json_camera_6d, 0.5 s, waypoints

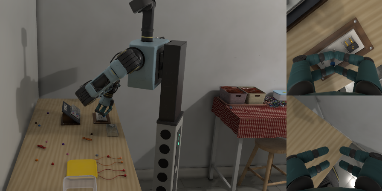R -237 -36 2452, -37 77 52, 66 -18 73, 21, tips 19 -19 109, 19 18 109, -19 18 109, -19 -18 109. L -248 120 2139, -29 88 37, 42 -23 88, 0, tips 19 6 108, 19 -7 109, -19 -6 107, -19 7 108. Base. Camera 765, 6 -96 -29
{"right": {"position": [-0.237, -0.036, 2.452], "rotation": [-0.653, -0.614, 0.443, 0.661, -0.176, 0.730], "gripper": 0.021, "thumb": [0.019, -0.019, 0.109], "index": [0.019, 0.018, 0.109], "middle": [-0.019, 0.018, 0.109], "ring": [-0.019, -0.018, 0.109]}, "left": {"position": [-0.248, 0.120, 2.139], "rotation": [-0.859, -0.412, 0.304, 0.422, -0.233, 0.876], "gripper": 0.000, "thumb": [0.019, 0.006, 0.108], "index": [0.019, -0.007, 0.109], "middle": [-0.019, -0.006, 0.107], "ring": [-0.019, 0.007, 0.108]}, "base": [0.000, 0.000, 0.000]}

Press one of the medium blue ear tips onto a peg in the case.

{"right": {"position": [-0.237, -0.036, 2.452], "rotation": [-0.653, -0.614, 0.443, 0.661, -0.176, 0.729], "gripper": 0.021, "thumb": [0.019, -0.019, 0.109], "index": [0.019, 0.019, 0.109], "middle": [-0.019, 0.018, 0.109], "ring": [-0.019, -0.019, 0.109]}, "left": {"position": [-0.250, 0.122, 2.140], "rotation": [-0.859, -0.413, 0.304, 0.422, -0.233, 0.876], "gripper": 0.000, "thumb": [0.019, 0.004, 0.108], "index": [0.019, -0.006, 0.108], "middle": [-0.019, -0.006, 0.108], "ring": [-0.019, 0.005, 0.108]}, "base": [0.000, 0.000, 0.000]}
